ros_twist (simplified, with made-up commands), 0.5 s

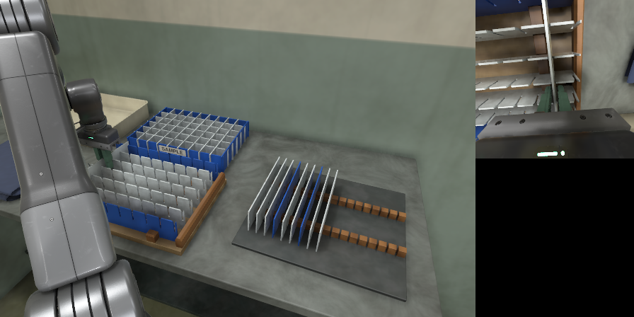R 524 403 76, 2 0 -100, 0 100 0, 13. Base. Camera -76 -238 630, 78 29 -56, 35 -94 0

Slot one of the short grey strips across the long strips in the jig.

twist: {linear: {x: -0.006, y: -0.001, z: 0.027}, angular: {x: -0.02, y: 0.02, z: 0.00}}
gripper: {position: 0.013}
cmd_vel: {linear: {x: 0.000, y: 0.000}, angular: {z: 0.000}}
